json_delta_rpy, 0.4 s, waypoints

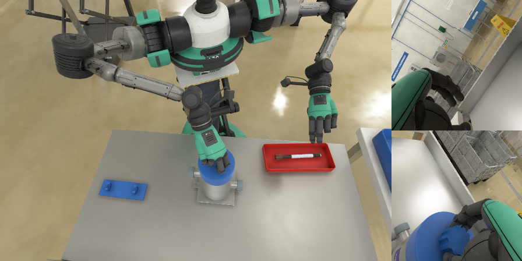R 502 -112 262, 0 0 -100, 99 17 0, 34, tips 15 24 124, 25 72 125, 5 73 124, -9 41 60, -21 40 54. L 516 222 251, 58 0 -82, -68 56 -48, 32, tips 15 -23 125, 24 -70 125, 6 -70 125, -10 -40 66, -22 -39 59. Base. Camera 775 -201 870, -55 8 -83, 26 96 -8

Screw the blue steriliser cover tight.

{"right": {"position": {"x": 0.4, "y": 0.3, "z": -2.4}, "rotation": {"roll": -0.1, "pitch": 0.6, "yaw": -43.5}, "grip": 0.21, "thumb": {"thumb_x": 2.8, "thumb_y": 24.9, "thumb_z": -7.0}, "index": {"index_x": -2.5, "index_y": -13.7, "index_z": -2.9}, "middle": {"middle_x": 0.4, "middle_y": -13.7, "middle_z": -3.9}, "ring": {"ring_x": -0.1, "ring_y": 0.9, "ring_z": -4.0}, "little": {"little_x": -0.2, "little_y": 0.8, "little_z": -2.6}}, "left": {"position": {"x": 0.2, "y": 0.0, "z": -0.1}, "thumb": {"thumb_x": 0.1, "thumb_y": -0.1, "thumb_z": 0.0}, "middle": {"middle_x": 0.0, "middle_y": -0.5, "middle_z": 0.2}, "ring": {"ring_x": -0.1, "ring_y": 0.1, "ring_z": -0.7}, "little": {"little_x": 0.1, "little_y": 0.5, "little_z": 0.3}}, "base": {"forward": 0.1, "left": 0.1, "turn_left": 0.0}}
